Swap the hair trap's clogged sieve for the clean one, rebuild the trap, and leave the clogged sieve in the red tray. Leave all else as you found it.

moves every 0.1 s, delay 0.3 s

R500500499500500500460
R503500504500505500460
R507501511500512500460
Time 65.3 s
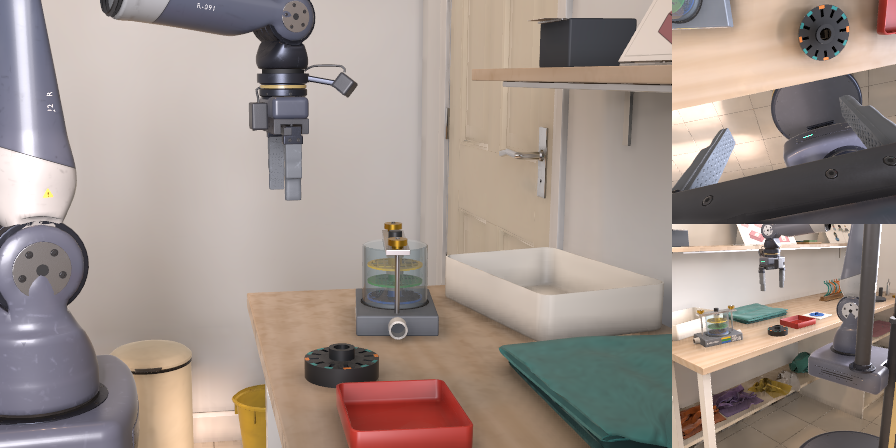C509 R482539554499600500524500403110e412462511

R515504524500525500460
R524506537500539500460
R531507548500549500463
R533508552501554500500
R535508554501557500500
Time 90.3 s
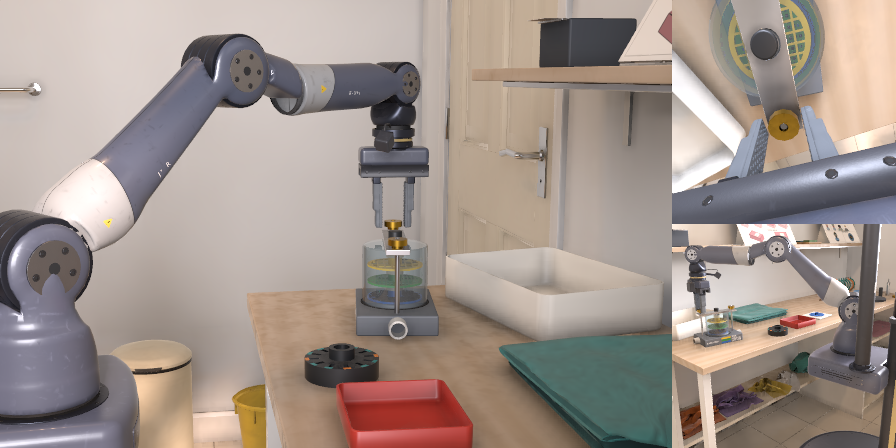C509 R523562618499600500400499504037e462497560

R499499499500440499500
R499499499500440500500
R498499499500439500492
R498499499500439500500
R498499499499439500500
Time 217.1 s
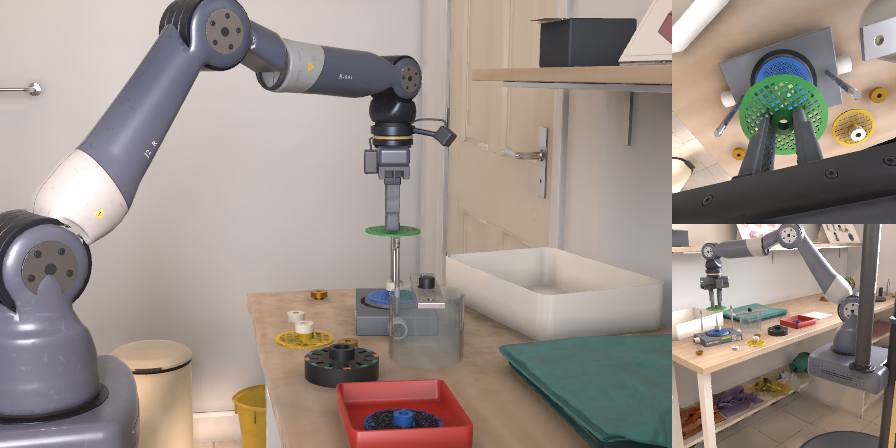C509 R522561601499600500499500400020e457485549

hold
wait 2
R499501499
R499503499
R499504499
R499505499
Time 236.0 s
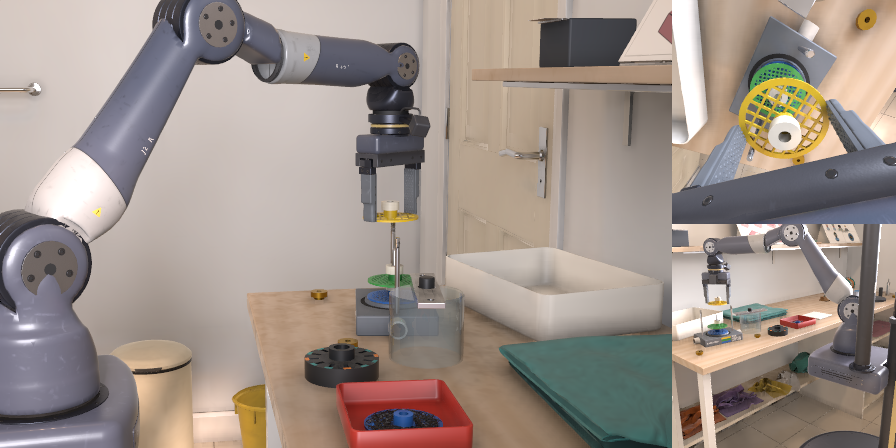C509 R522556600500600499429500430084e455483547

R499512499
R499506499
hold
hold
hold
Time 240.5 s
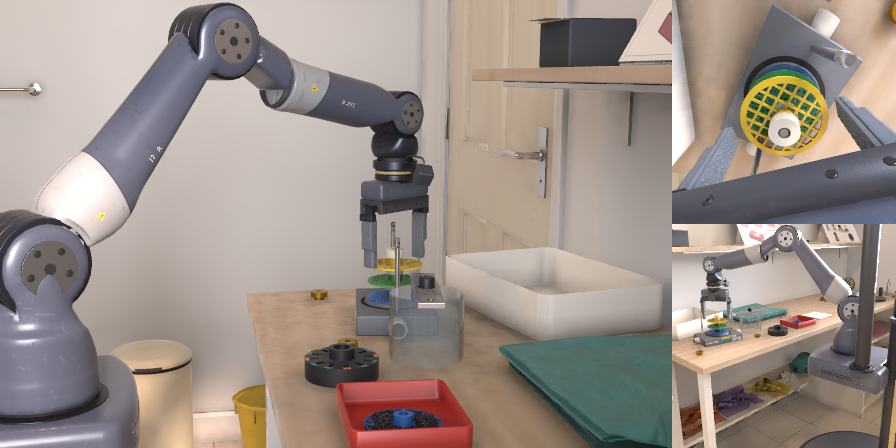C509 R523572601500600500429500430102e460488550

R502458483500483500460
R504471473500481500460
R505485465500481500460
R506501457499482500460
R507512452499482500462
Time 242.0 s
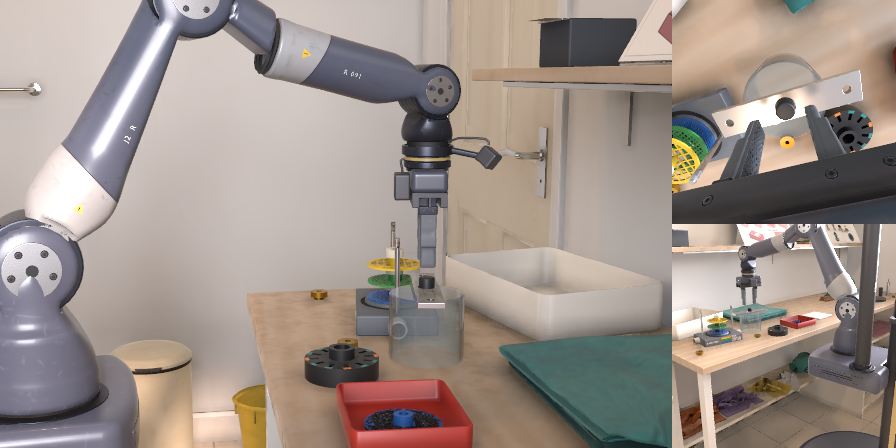C509 R531564553500600500498500400044e456476527

hold
hold
R500499500
hold
R499500500
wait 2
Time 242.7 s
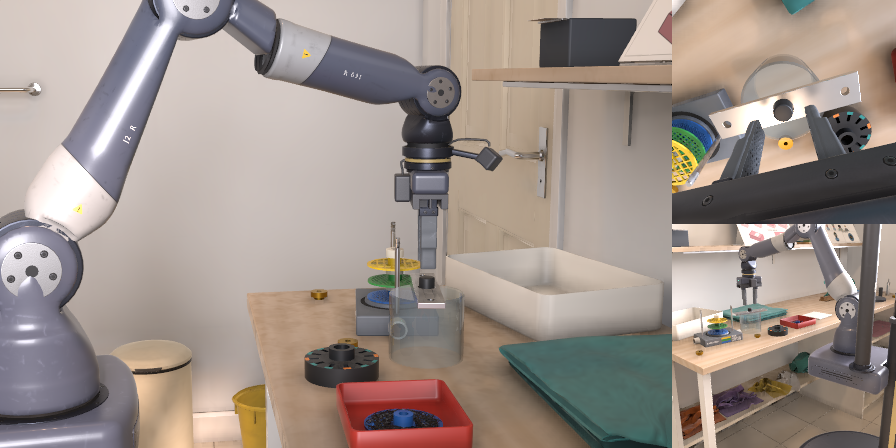C509 R531564553500600500497500400044e456476526

R500506499500500499494
R500514499
R500517500
R499514500
R499508499
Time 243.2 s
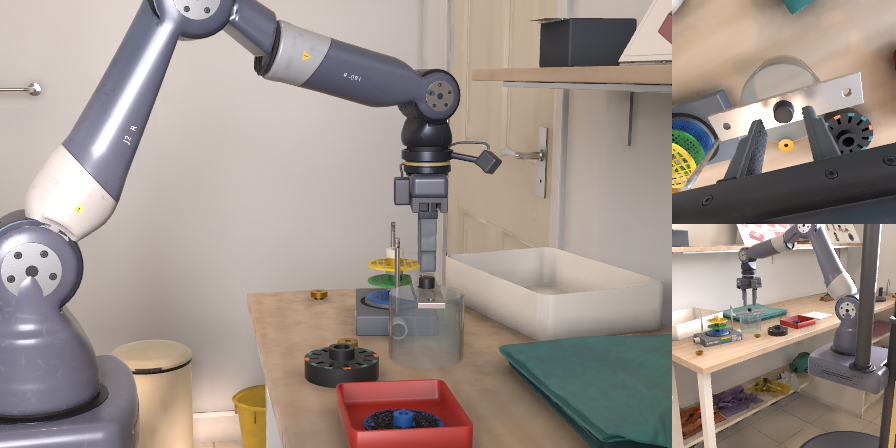C509 R531566553500600500497500400038e456476527

hold
hold
hold
R499499500500500500462
hold
hold
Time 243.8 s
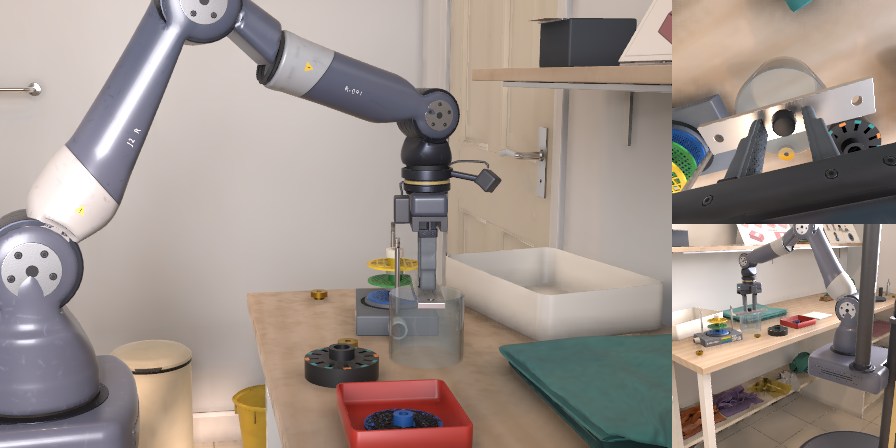C509 R531571553500600500497500400038e458477527

hold
hold
hold
hold
R499492499
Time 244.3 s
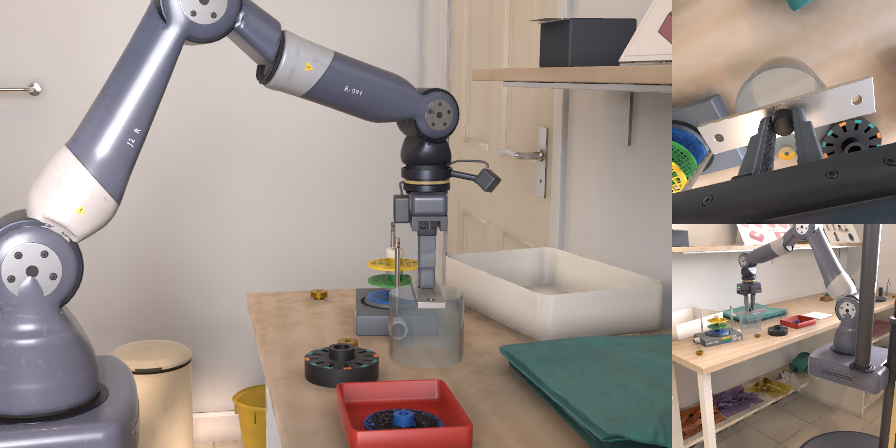C509 R531571553500600500497500400020e458477527

R499482499
R500467499500499500500
R500454499
R499448499500500500500
R499446500
R498449507
R496453516
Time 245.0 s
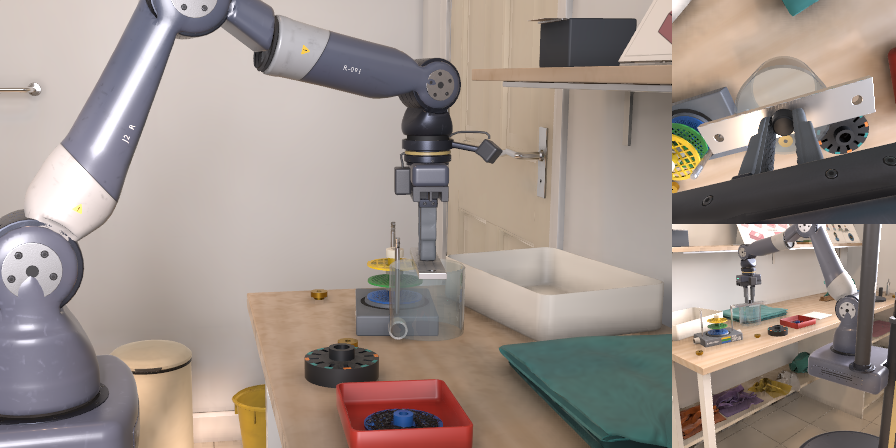C509 R531559553500600500498500400020e454475526

R494461528
R492468539
R491479546
R491486549
R490493551
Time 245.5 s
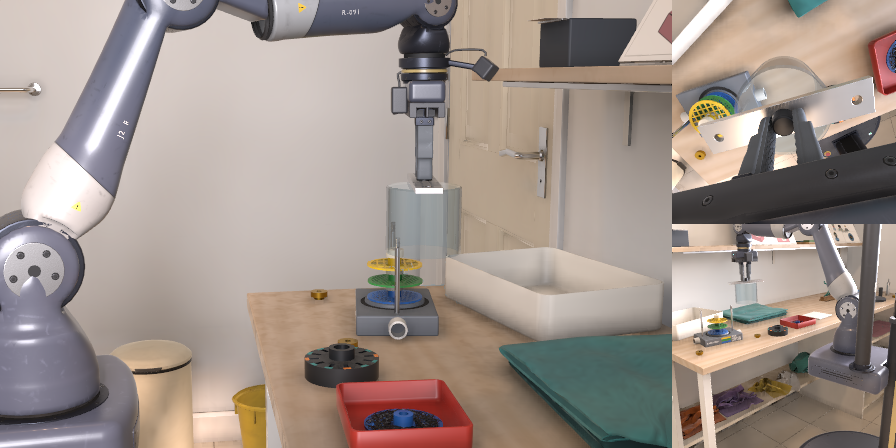C509 R529533560500600500498500400020e451474528

R490500549
R491503547
R492506542501500500500
R494516529
R497524515
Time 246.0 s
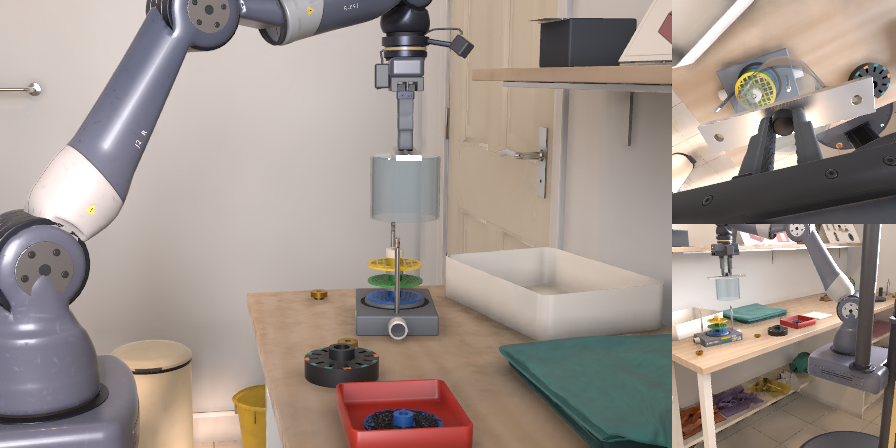C509 R525527587500600499498499400020e455480541

R499524504
R499518499
R498508498
R499502498
hold
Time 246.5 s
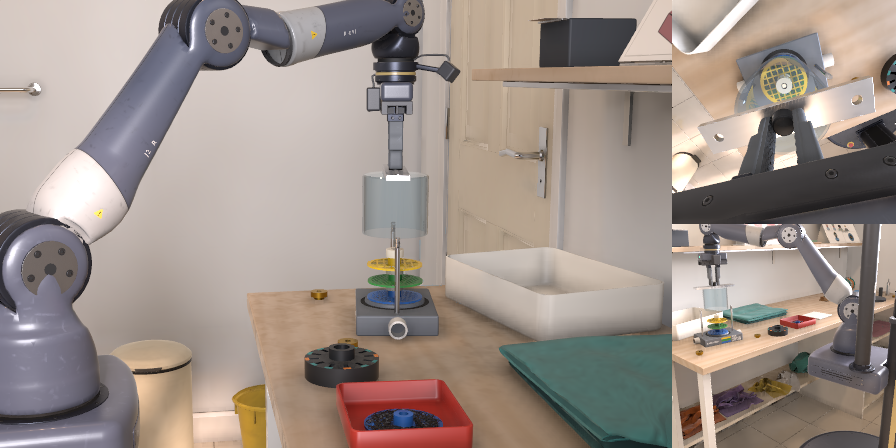C509 R523536601500600500498500400020e457485548

hold
hold
hold
R499498498
hold
R499497498
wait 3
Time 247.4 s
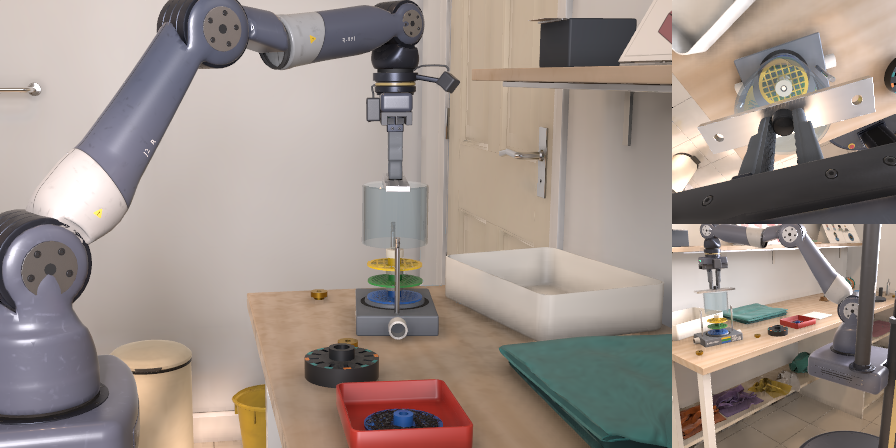C509 R523539601500600500498500400020e457484548

R498507499500499500500
R498517499
R498528499
R499533498
R499528498
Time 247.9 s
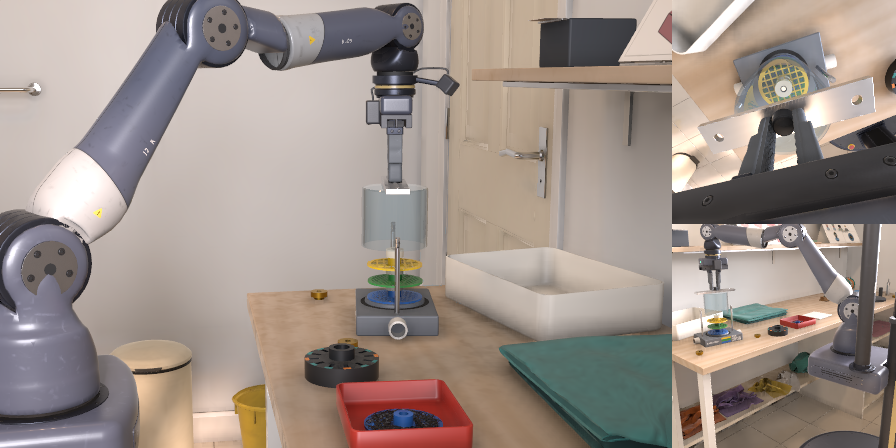C509 R522541601500600500499500400020e456484548

R499518499
R499507499
hold
hold
hold
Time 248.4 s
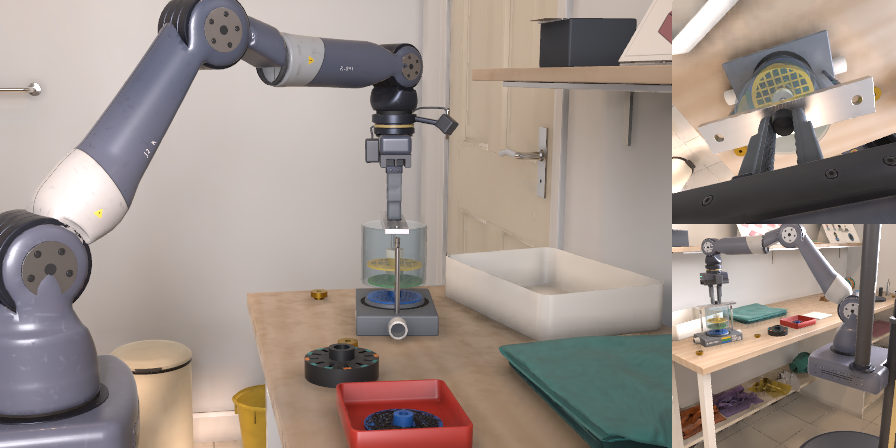C509 R522556601500600500499500400020e457485548

hold
R500499499
R501501499
R501502499
R500503499
R499503499
R499504499
R499504499
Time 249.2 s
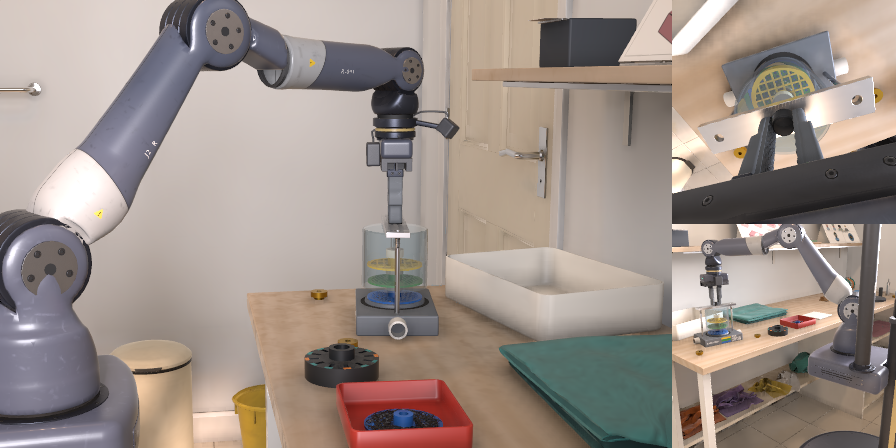C509 R523557601500600500499500400020e457485548

R499504499
R499503499
R499503498
R499504498
R500504499
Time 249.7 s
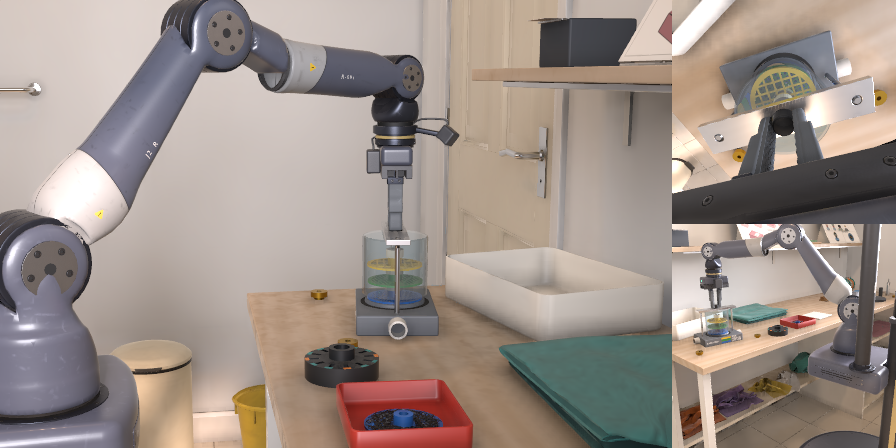C509 R523560601500600500499500400020e458485549

R500504499
R499504499
R499503499
R499503499
R499504499500499500500
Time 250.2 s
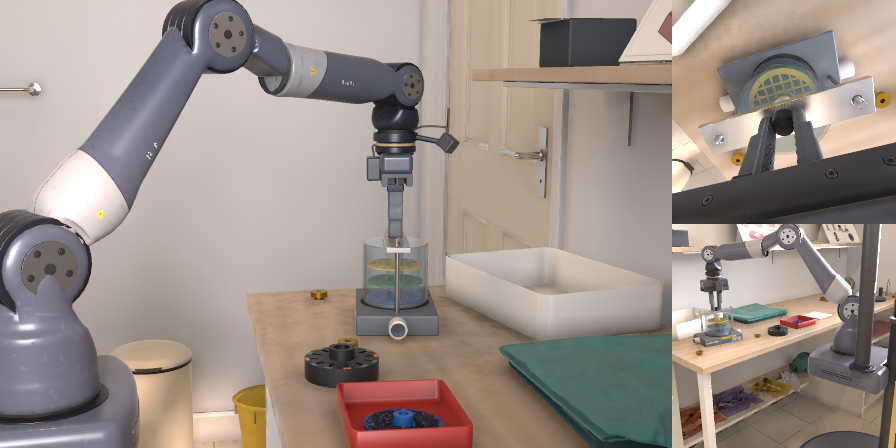C509 R523563601500600500499500400020e458486549

R500499499500500500500
hold
hold
hold
hold
hold
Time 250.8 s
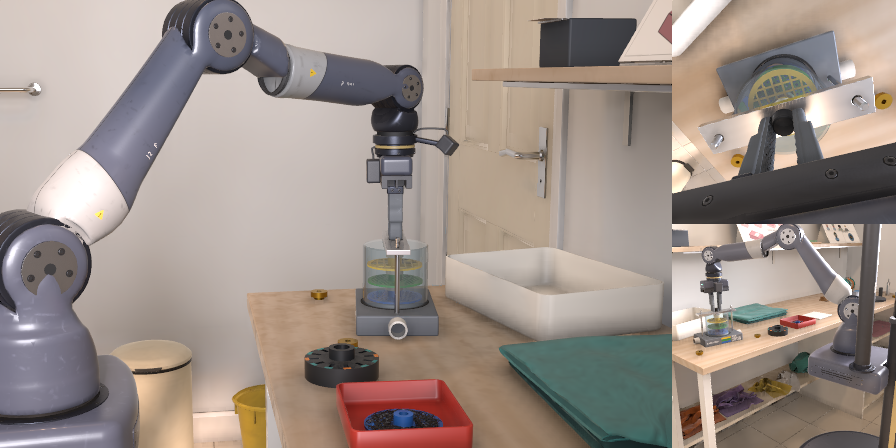C509 R523563601500600500499500400020e458486549

R499499499500500500518
hold
R499499498500499500500
hold
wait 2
R499491499501499500500
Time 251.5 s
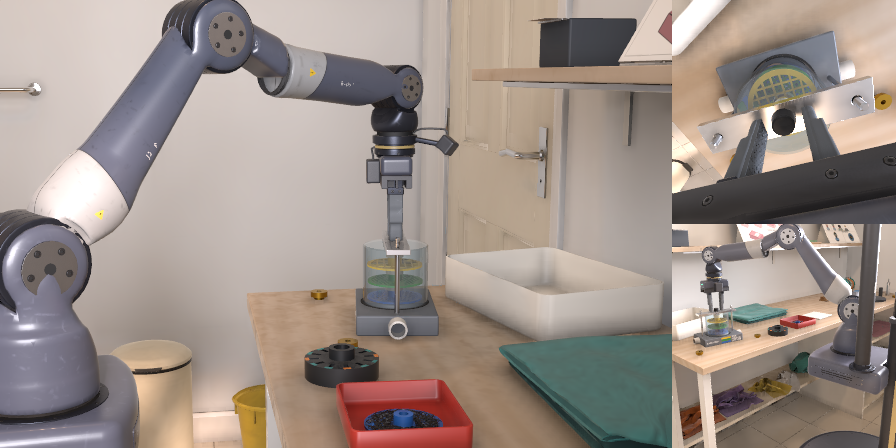C509 R523563601500600500500500400038e458486549

R499481499501495500500
R498467495500481500500
R495460490499466500512
R491468482500457500500
R487485473500453500500
R483507464499453500500
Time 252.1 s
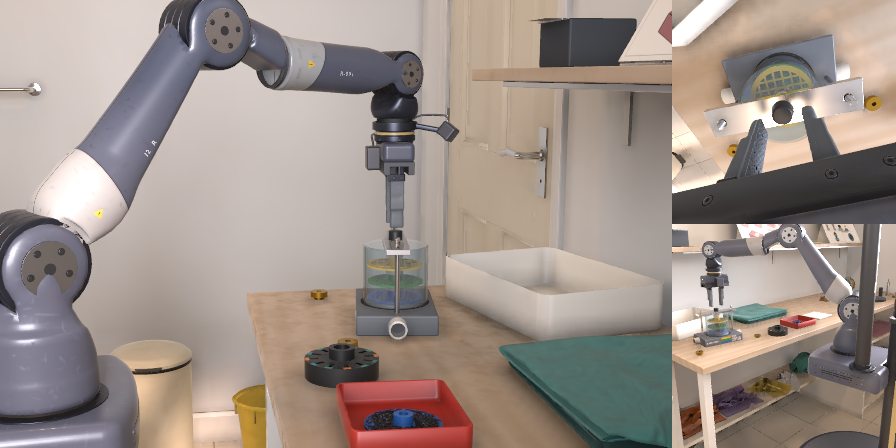C509 R522556600500600500513500401038e457484548

R480524458499454500500
R478535453500455500500
R477540453500457500500
R479543457499458500500
R481546461499457500500
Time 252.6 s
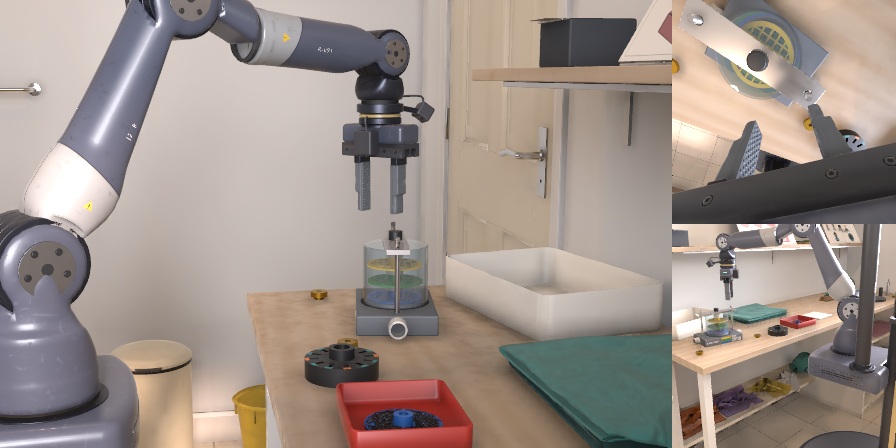C509 R515552585500600500582500443050e448474537

R485549470500459500500
R490549480500462500500
R495539490499471500500
R498523496499483500500
R499511499500492500500
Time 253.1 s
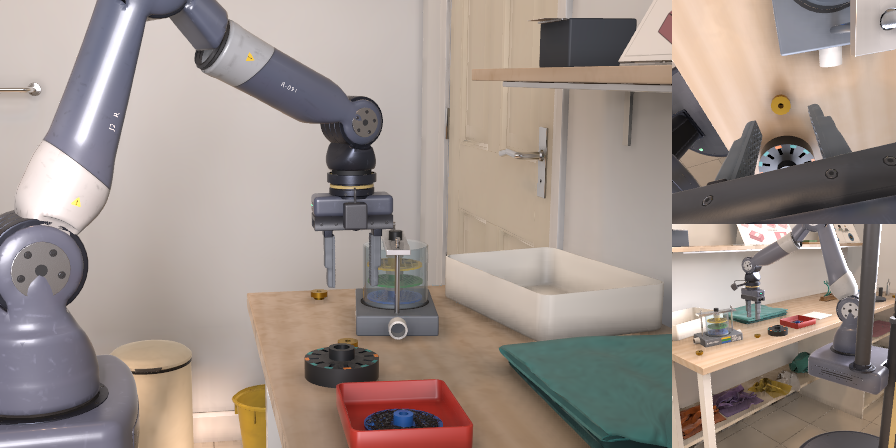C509 R504577564500600501598500519050e443470529

hold
hold
hold
hold
hold
